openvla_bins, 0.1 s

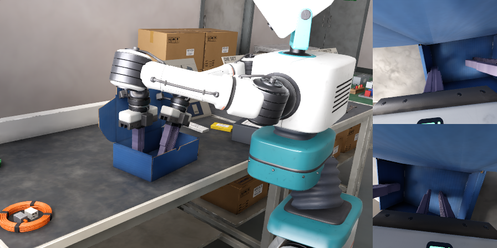R -78 109 1386, -29 96 1, 53 15 84, 25. L -156 111 1270, -6 95 32, 59 -22 77, 0. Base. Camera 1350, 7 -95 -30

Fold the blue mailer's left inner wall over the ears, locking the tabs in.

128 128 128 128 128 128 52 128 124 126 128 128 128 0 128 128 128
